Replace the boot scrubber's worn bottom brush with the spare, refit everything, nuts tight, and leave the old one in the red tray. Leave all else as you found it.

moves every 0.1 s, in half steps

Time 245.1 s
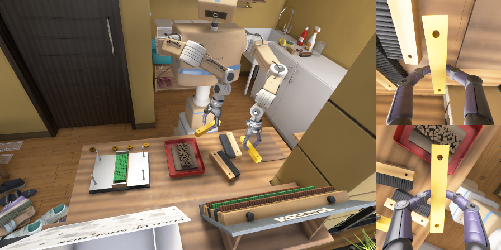C543 R545682450485598487432499573024t500479645i500520646e512582456 L606700433508597476595500532024t500520646i500480646e629614492

R507494443497446499500 L489460505500494500500
R506494441497444499500 L489460505
R505494444500444500500 L489460505502496499500
R506492441500444500500 L489462505502494499500e486474494
R507492443499446498500 L489462505500494500500e487464491
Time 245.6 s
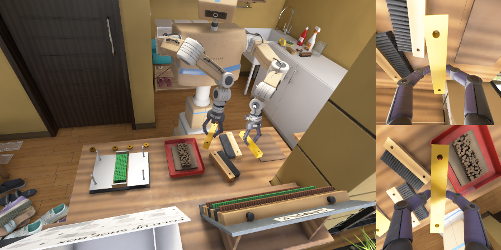C543 R547681434493598482405499531024t500479645i500520646e509579455 L604690434509597477593500536024t500520646i500480646e628609490

R505492444499446498500e479512486 L491464504500496500500e490464494
R505494444497444499500e476524483 L491466504500496500500e487470496
R505494444497446499500e479528484 L493472504500496500500e489474496
R506494445499446498500e482528487 L496476504500496500500e491478500
R505492451500452500500e491524491 L496478506e492482497
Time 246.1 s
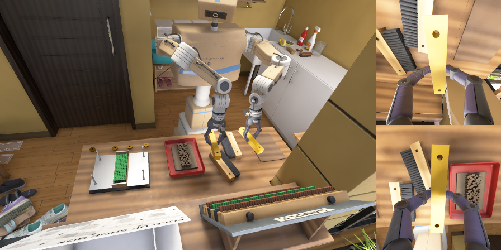C543 R549681418504598481402500481024t500479645i500520646e503584451 L602683434510597477592500540024t500520646i500480646e626600490

R505494460500460500500e497520495 L496482504500498500500e491486496
R505494473497472499500e501518497 L497486504e488490499
R502496486497484499500e501516497 L498488505e493490499
R500496496500492500500 Le495492498
R499496503500498500500
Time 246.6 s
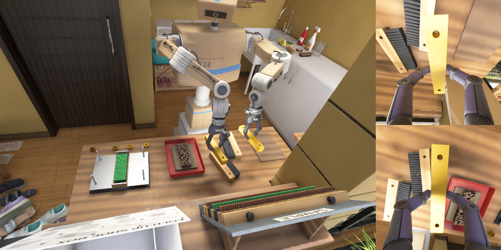C543 R550680411508598482409500459024t500479645i500520646e502587450 L601680434510597478591500541024t500520646i500480646e626597489

L499498503
hold
hold
hold
L502496504
R500496504
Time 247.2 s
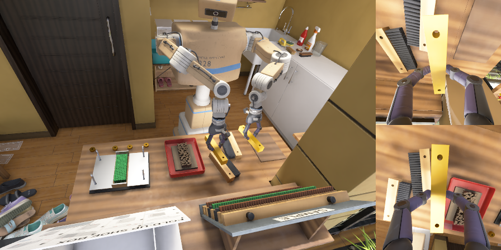C543 R551680411508598482409500459024t500479645i500520646e502586450 L601680434510597478591500541024t500520646i500480646e626597489

hold
L500496504
hold
hold
B500498500
B500492498
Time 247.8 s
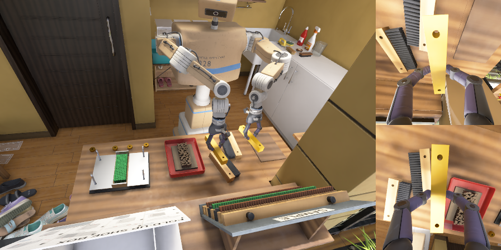C543 R550680411508598482409500460024t500479645i500520646e502586450 L601680434510597477591500541024t500520646i500480646e626597489

B500483495
B500474492
B500465489
B500458487
B500451485
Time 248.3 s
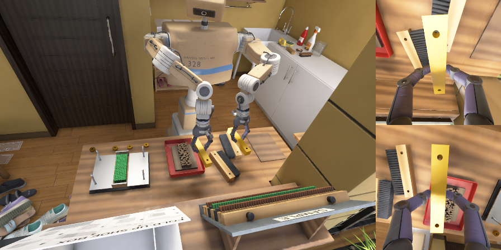C543 R528680406508598481407500463024t500479645i500520646e484586446 L580680426509597477593500537024t500520646i500480646e609597482

B500445483
B500439481
B500434480
B500432479
B500430479
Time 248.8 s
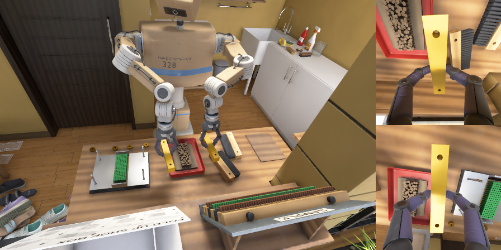C543 R486680397506598481405500470024t500479645i500520646e446586441 L539680414507597477595500530024t500520646i500480646e573597468

B500428478
B500430479
B500431479
B500435480
B500437481
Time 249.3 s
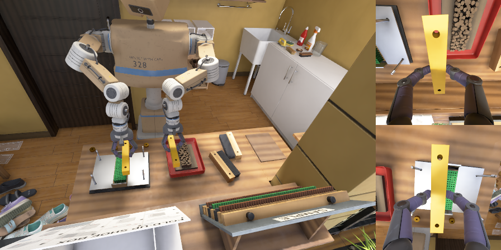C543 R439680391505598481403500477024t500479645i500520646e403586438 L493680404506597476597500523024t500520646i500480646e532597455

R500496504 B500443483
B500449484
B500457487
B500463489
B500473492
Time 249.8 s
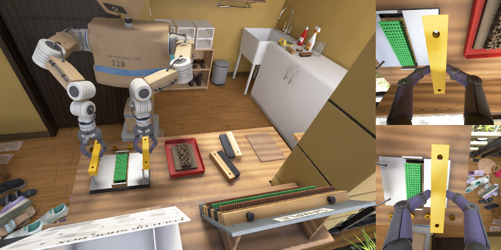C543 R407680389504598480402500483024t500479645i500520646e370586438 L462680399505597476598500518024t500520646i500480646e499597447

B500482494
B500490497
hold
hold
hold
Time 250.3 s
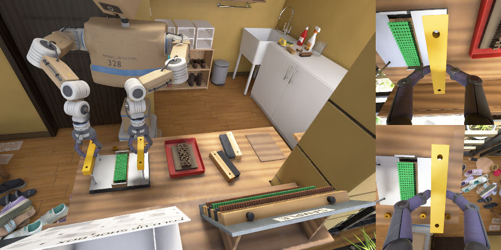C543 R404680389503598480401500483024t500479645i500520646e367586438 L459680399504597476599500517024t500520646i500480646e496597447

hold
R499498503 L500498504
R507506505 L507506505
R513514507 L513514507500498500500
R510510506500498500500 L512510505
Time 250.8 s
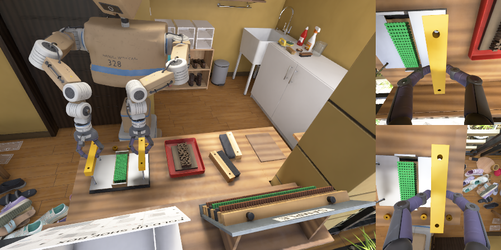C543 R406683390504598480401500483024t500479645i500520646e368588438 L461683399504597476598500518024t500520646i500480646e497598447

hold
hold
R499496503
L500496504
hold
hold
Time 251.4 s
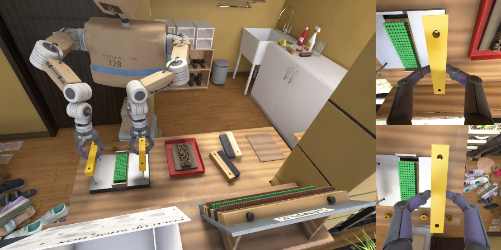C543 R406683389504598480402500482024t500479645i500520646e368588438 L461683399504597476598500518024t500520646i500480646e498598447

R499500503 L499500503
R497506504 L499506503
R497508504500502500500 L501508502502502499500
R496506502 L501508502
R499506503 L499508503
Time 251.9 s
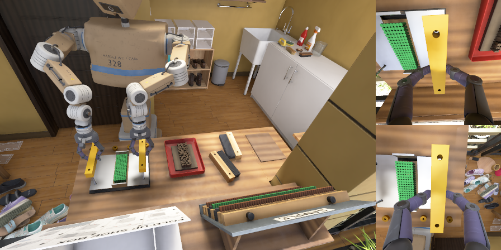C543 R406685389504598481401500483024t500479645i500520646e369590438 L461685399505597477599499517024t500520646i500480646e497600447

R500506504 L499506503
R500506504 L501504502
R499506503 L502504504
R499506503 L500506504
R500502504 L500504504
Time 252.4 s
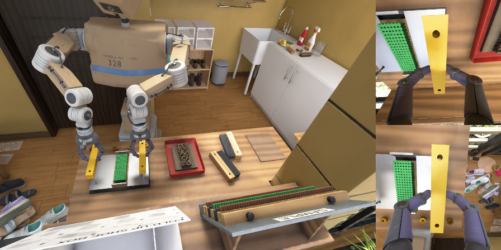C543 R406688389504598481401500483024t500479645i500520646e369592438 L461688399505597477599499517024t500520646i500480646e496601447

hold
hold
R499496503
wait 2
R500518504e504530498 L500518504
R500540504e507550496 L500540504
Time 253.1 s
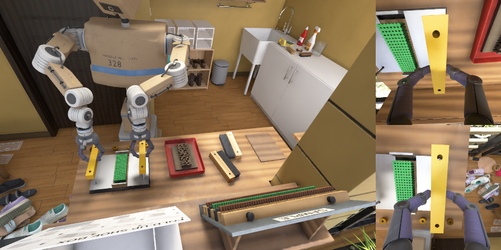C543 R406689389504598480401500483024t500479645i500520646e369594438 L461689399504597477599500517024t500520646i500480646e496603447

R498554505 L501554502
R499552503 L501550502
R499550503 L500550504
R499546503i500477491 L500546504
R500532504 L502532504
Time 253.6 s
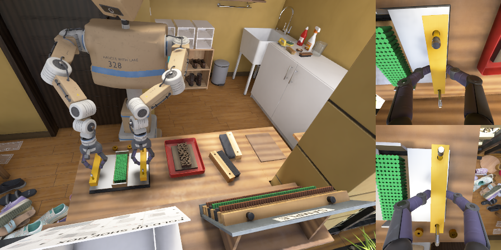C543 R406704389504598481401500483024t500479645i500520646e372606439 L460704399505597477599499517024t500520646i500480646e493612448

R500518504 L502518504
R499506503 L500508504
hold
L502496504
hold
R498498505t500512495i500482494 Lt500487496i500518494
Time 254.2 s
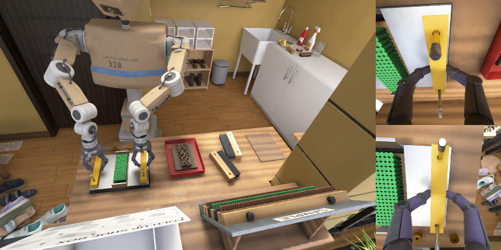C543 R406707389504598481401500483024t500479645i500520646e373608439 L461707399504597477599500517024t500520646i500480646e492614448

Rt500504499i500494499 Lt500496499i500506499
Rt500499500i500501500 Lt500501500i500499500
R499498503t500497500i500503500 Lt500503500i500497500
Rt500495500i500505500 Lt500505500i500495500
Rt500494500i500507500 Lt500506500i500494500
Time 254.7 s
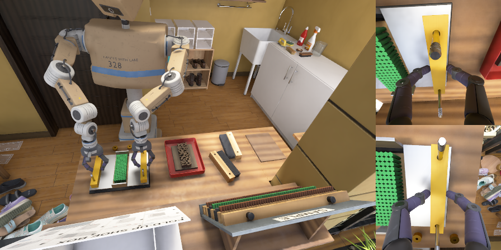C543 R406707389504598481401500483033t500474646i500524647e373608439 L461707399504597477599500517033t500525646i500475647e492614448

Rt500496500i500505500
hold
R500494504 Li500499500
R500484504 L500486504
R497474504 L500472504
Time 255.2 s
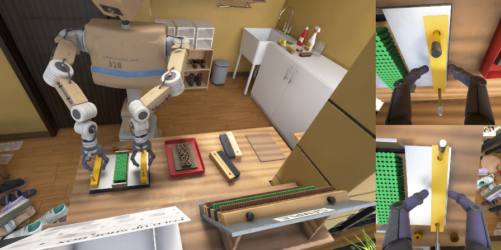C543 R406705389504598481401500483040t500472646i500528647e373607439 L461706399505597477599500517040t500529646i500472647e493614448

R497462504 L501460502
R497456504 L501456502
R499470503 L500470504
R500488504
hold
hold
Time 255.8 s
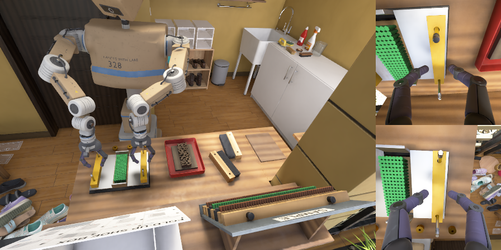C543 R406699389504598481401500483040t500472646i500528647e370602438 L461699399505597477599500517040t500529646i500472647e495610447

hold
hold
L499498503
R497498504
hold
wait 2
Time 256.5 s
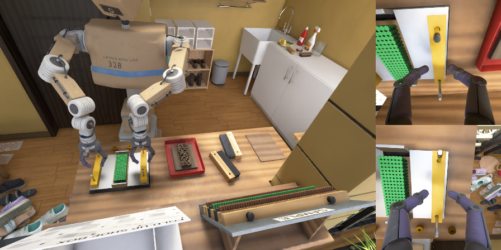C543 R406699389504598481401500483040t500472646i500528647e370602438 L460699399505597477599500517040t500529646i500472647e494610447

R499470503500504500500t500488500i500512500 L507494510
R497446504503514501500t500476500i500524500 L514490515503502501500
R496448500504534500500t500475500i500525500 L524484522
R494464501507554501500 L532480529504502500500
R490476498511574499500 L542476535505504502500
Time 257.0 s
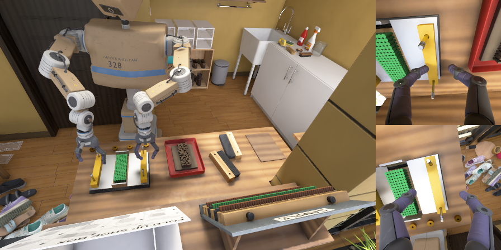C543 R404690389498599484401500514092t500445646i500554647e372598438 L466696404504598479599500515040t500529646i500472647e502608447

R490486498513584498500 L545476540507504501500
R486490498512590496500 L548474543507504501500e560478508
R487488500510592493500e564538526 L548472543507506501500e556468505
R488484499506592490500e522516509 L549472545509504500500e552464510
R482486500506594490500e485490492 L549472545509504500500e549462513
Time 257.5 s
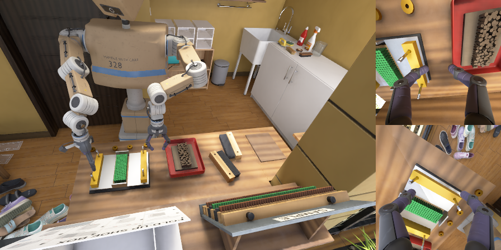C543 R402687387497600497443501583094t500444646i500555647e387605443 L479690415502599485599500511040t500529646i500472647e518601449

R478488500505596488500e471486487 L548472543509504500500e548460516
R478490500505594488500e473492487 L548472543509506500500e546468522
R483490502503592487500e477504494 L547472541509504500500
R484490504498592487500e471504492 L547472541507504501500e544474525
R480492505496594488500e440492483 L548472543507504501500e542466526
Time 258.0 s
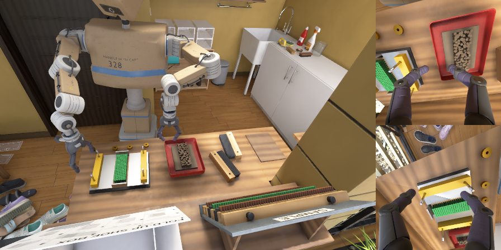C543 R398686385507600498527500596094t500444646i500555647e379603440 L492683426500600491600501507040t500529646i500472647e532592456

R480490505496594488500e411482482 L547472546509506500500
R484486504492590488500 L546472542508506498500
R484486504490592489500 L547472541508504498500e536468531
R486488503489592492500 L542474539507504501500e531468531
R487490502490590494500 L538476537506504499500
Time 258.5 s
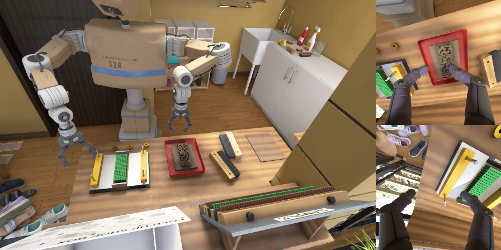C543 R394683384508598482590501543094t500444646i500555647e356601437 L504676437499600497600501502040t500529646i500472647e544584465

R491492500491574496500 L532482529506502499500
R492492502492558497500 L524486522504502500500
R495494503495540498500 L514490515
R496496502497524499500 L507492510502502499500
L503494505
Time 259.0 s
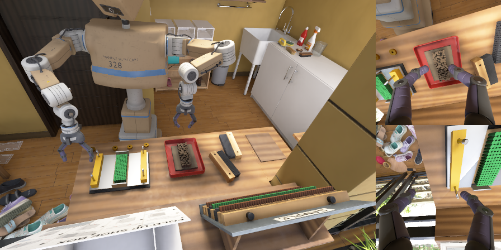C543 R393682384501597475600500504094t500444646i500555647e355603437 L509674441500600500600500500040t500529646i500472647e549583470

R497498504500502500500
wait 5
L496498502
hold
hold
hold
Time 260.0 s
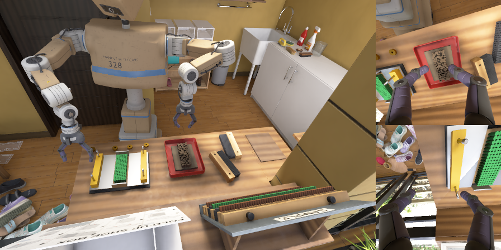C543 R393682384501597476600500503094t500444646i500555647e355603437 L509674441500600500600500500040t500529646i500472647e549583470

B500503502
B500512507
B499526514
B498539521
B497549526
